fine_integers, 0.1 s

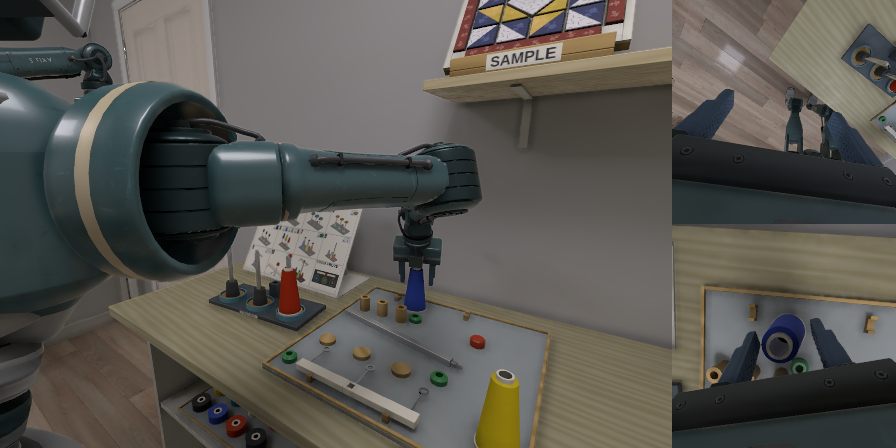R 594 -476 893, 38 -4 -92, -12 -99 0, 60. L 494 308 1231, 0 0 -100, 0 -100 0, 110. Base. Camera -224 -430 1217, 96 20 -22, 20 -98 -1
59366,-47560,89321,30548,-1800,6152,5996,49413,30778,123100,31414,14,8,11000,0,0,0

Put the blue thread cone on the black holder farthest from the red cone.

59350,-47561,89330,30549,-1803,6146,5396,49410,30782,123094,31413,15,6,11000,0,0,0
